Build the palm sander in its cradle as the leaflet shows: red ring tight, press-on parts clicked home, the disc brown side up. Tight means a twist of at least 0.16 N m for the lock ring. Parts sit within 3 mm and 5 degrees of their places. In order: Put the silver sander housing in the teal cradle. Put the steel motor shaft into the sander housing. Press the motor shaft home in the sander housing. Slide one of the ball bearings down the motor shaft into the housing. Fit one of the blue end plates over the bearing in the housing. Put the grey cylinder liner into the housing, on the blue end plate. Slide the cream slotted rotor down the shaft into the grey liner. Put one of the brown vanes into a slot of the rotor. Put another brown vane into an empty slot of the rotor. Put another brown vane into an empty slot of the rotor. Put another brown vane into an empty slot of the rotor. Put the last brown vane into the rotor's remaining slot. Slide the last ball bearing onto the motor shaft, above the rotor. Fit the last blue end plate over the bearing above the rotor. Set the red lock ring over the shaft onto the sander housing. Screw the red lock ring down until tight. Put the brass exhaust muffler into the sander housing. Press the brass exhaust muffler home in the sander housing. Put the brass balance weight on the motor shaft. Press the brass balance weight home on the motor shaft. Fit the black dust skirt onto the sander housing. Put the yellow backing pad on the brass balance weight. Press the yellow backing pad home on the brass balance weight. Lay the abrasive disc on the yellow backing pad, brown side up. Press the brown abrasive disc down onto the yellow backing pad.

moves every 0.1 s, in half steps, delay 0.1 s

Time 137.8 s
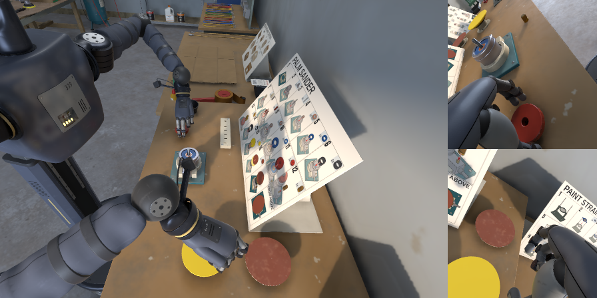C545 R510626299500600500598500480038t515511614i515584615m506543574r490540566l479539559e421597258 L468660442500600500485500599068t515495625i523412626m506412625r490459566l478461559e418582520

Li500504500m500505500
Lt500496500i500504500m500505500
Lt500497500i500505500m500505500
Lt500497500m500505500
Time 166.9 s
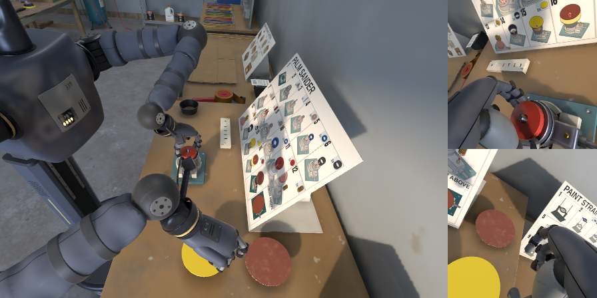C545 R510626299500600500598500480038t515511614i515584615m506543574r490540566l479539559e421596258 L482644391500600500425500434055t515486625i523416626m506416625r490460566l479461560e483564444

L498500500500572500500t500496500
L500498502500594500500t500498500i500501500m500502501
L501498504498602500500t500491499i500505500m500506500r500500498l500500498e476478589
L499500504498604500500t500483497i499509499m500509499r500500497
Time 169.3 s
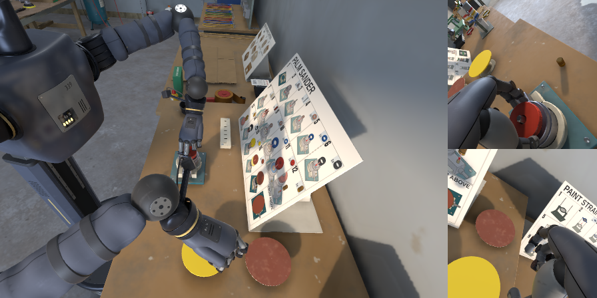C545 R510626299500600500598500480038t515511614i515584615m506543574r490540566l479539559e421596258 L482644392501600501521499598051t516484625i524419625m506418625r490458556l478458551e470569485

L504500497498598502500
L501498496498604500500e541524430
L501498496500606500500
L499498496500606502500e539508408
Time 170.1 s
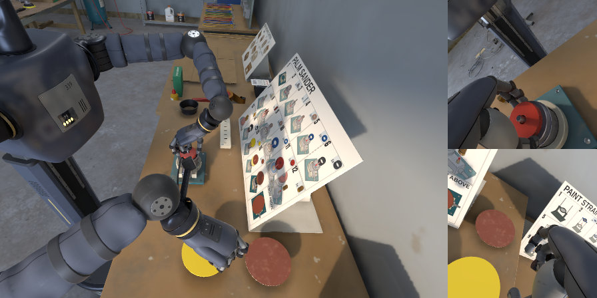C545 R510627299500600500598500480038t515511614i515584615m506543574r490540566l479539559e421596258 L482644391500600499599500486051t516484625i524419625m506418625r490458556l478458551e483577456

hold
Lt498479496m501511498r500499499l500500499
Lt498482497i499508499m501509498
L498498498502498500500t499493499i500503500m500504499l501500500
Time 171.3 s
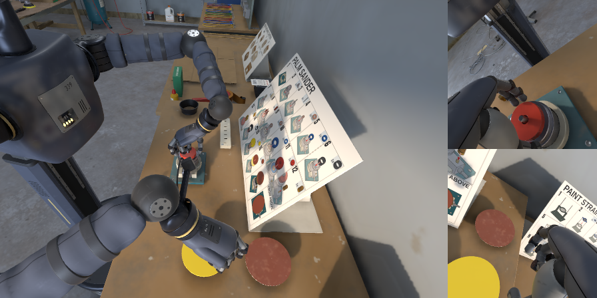C545 R510626299500600500598500480038t515511614i515584615m506543574r490540566l479539559e421597258 L482644391500600500597500525067t515494625i524412625m506412625r490460559l478460553e480577467

L499498504500394500500r500500503l500500503e460488588
L498500502500394500500r500500502l500500503
L498498500498396500500r500500502l500500502e457470568
L498498500498410500500r500500502
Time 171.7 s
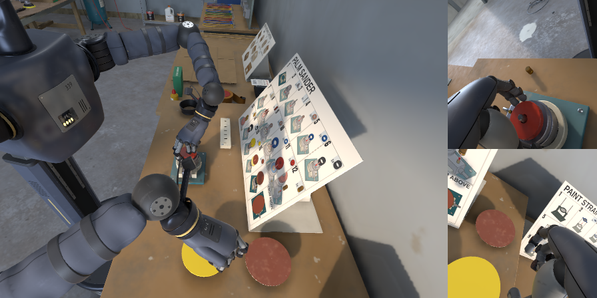C545 R510626299500600500598500480038t515511614i515584615m506543574r490540566l479539559e421597258 L482644392500600501551499586066t515494625i524412625m506412625r490460563l478461558e472573483

L498498500498428498500r500500502l501500501e475452522
L500500500500438498500
L500500500500440500500
L496500499500444500500e492474501
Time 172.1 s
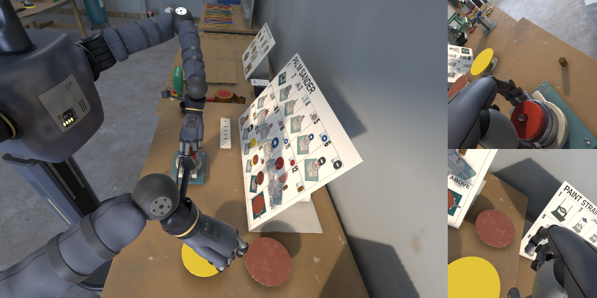C545 R510626299500600500598500480038t515511614i515584615m506543574r490540566l479539559e421597258 L482644392500600500493500600066t515494625i524412625m506412625r490460566l479461559e467562486

L496500499500448500500e494512513
L498500500500448500500e497544519
L500500502500444500500e500556514
L502500500500434500500
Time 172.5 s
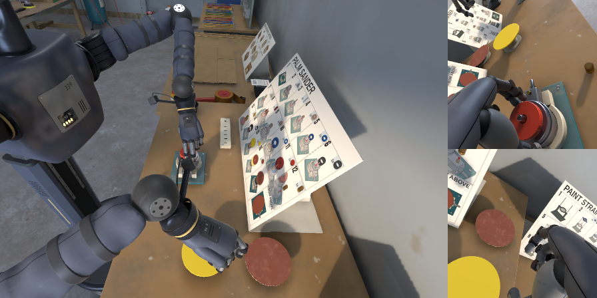C545 R510626299500600500598500480038t515511614i515584615m506543574r490540566l479539559e421596258 L481644392500600501460499592066t515494625i524412625m506412625r490460566l479461559e467569489

L502500498500422500500
L499498496500412498500
L500498498500402498500e548518425
L502500498500396500500
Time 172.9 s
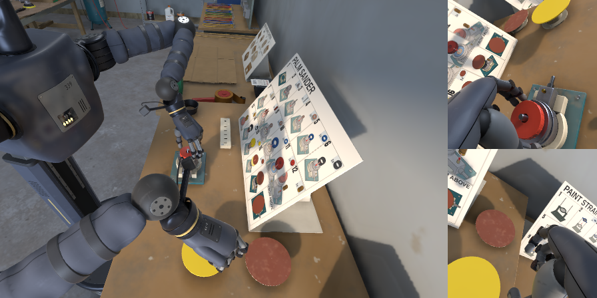C545 R510626299500600500598500480038t515511614i515584615m506543574r490540566l479539559e421597258 L481644392500600500415500553066t515494625i524412625m506412625r490460566l479461559e473575481

L500500498502394500500e555518390
L500502498502394500500e545514383
L499500496502394502500e535480383
L498500498504394501500e523444383
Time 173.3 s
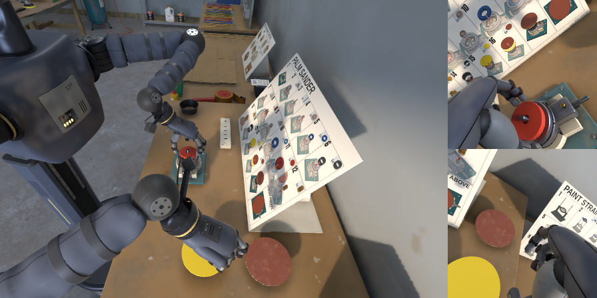C545 R510626299500600500598500480038t515511614i515584615m506543574r490540566l479539559e421596258 L482644391500600498405499468066t515494625i524412625m506412625r490460566l479461559e483577458

L498500500504394501500e508426391
L500500500504420501500e497438421
L500498500502462502500
hold
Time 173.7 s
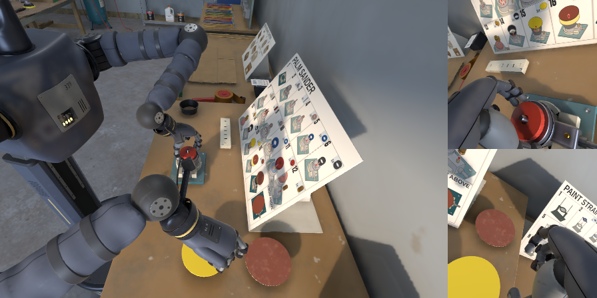C545 R510627299500600500598500480038t515511614i515584615m506543574r490540566l479539559e421597258 L482644391500600500436500424066t515494625i524412625m506412625r490460566l479461559e483565442

hold
hold
L500500498
Lt500496500i500505500m500505500
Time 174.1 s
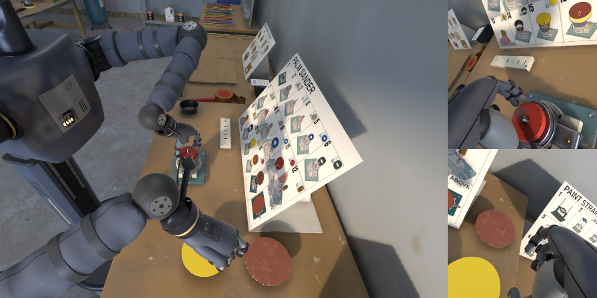C545 R510626299500600500598500480038t515511614i515584615m506543574r490540566l479539559e421597258 L481644391500600500437500423066t515494625i524412625m506412625r490460566l479461559e483565442

L500500500500502500500
L500500502500504500500i500505500m500505500
L500500502500506500500t500497500i500505500m500505500
L500500500500508500500t500496500i500505500m501505500
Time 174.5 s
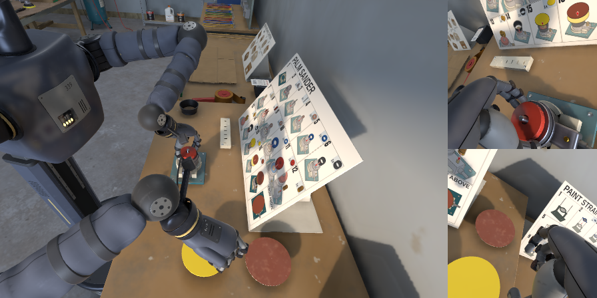C545 R510626299500600500598500480038t515511614i515584615m506543574r490540566l479539559e421597258 L482644391500600500434500425057t515490625i524418625m506418625r490460566l479461559e483565442

L500500500500510500500i500505500m501505500
L498500500500516500500t500496500i500499500m501500500
L498500500500532500500i499502500m500502500
L498500498500550500500t500488499i499506500m500506499r500499498l500500498
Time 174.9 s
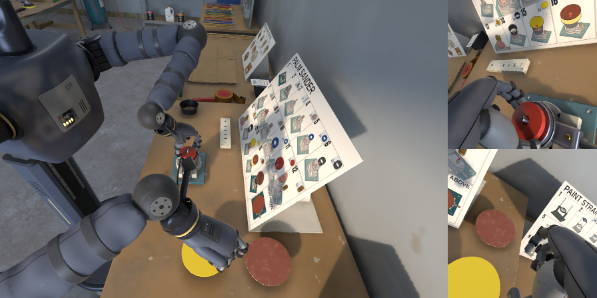C545 R510626299500600500598500480038t515511614i515584615m506543574r490540566l479539559e421597258 L482644391500600500427500432054t516488625i524419626m507419626r490460566l479461559e483564444

L500500500500574500500t500482498i499511499m499511498r500500497e491476544
L500500502500596500500t500481497i499512498m500511497l501500497
L498500502498604500500t501480496i499513498m500513497r500500497e475476591
L498500502498604500500t501479496r500500497l501499498
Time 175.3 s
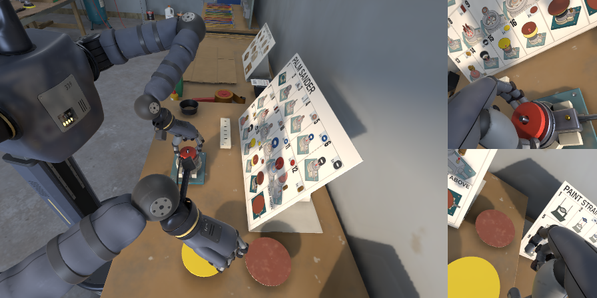C545 R510627299500600500598500480038t515511614i515584615m506543574r490540566l479539559e421597258 L482644391500600501401500485051t515486625i524420625m506420625r490460563l479461557e480559458

L498498502498606500500l500500498e457488609
L496498503500606500500r500500497l500500498
L496500503500606500500e453478581
L498500502498598500500r500499497l500499498
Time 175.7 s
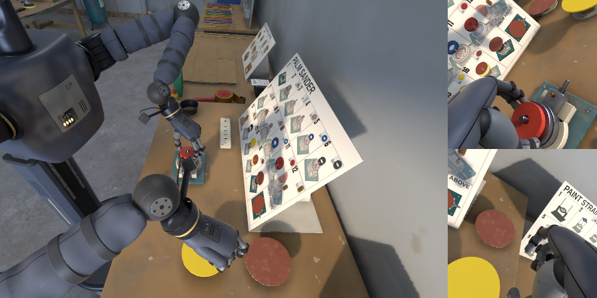C545 R510626299500600500598500480038t515511614i515584615m506543574r490540566l479539559e421597258 L482644391500600501419499559050t515486624i524420625m506420625r490460560l479460554e471556478

L500498502498570500500e474458512
L500498500498542502500
L500498500498530502500t501480497r500499498l500499498
L498498502500528502500e494466479
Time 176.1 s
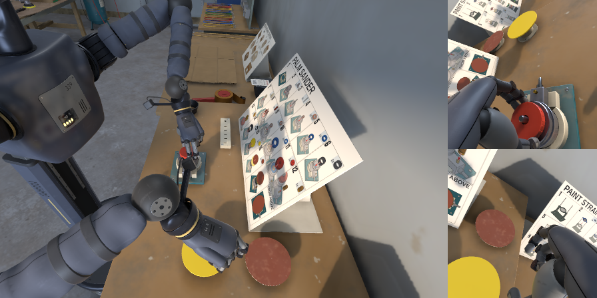C545 R510627299500600500598500480038t515511614i515584615m506543574r490540566l479539559e421597258 L482644391500600500458500591050t515486624i524421625m506421625r490459557l478459552e467547478

L498498502500528500500e498480486
L500498502500526500500r499498499e499492496
L500498502500526500500e502502500
L500498500500530500500e503520516
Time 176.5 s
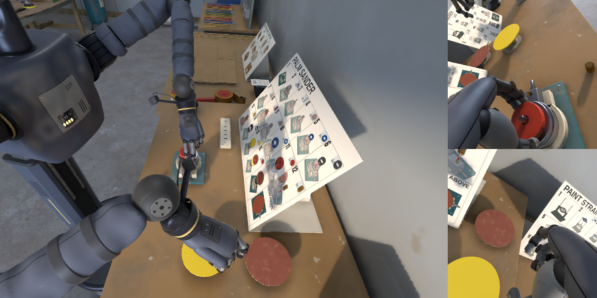C545 R510627299500600500598500480038t515511614i515584615m506543574r490540566l479539559e421596258 L482644392500600500475500597050t515486624i524421625m506421625r490458556l478458551e467545476

L500500500500532500500
L500498500500534500500
L500498502500536500500e505582542
L500498502500536500500
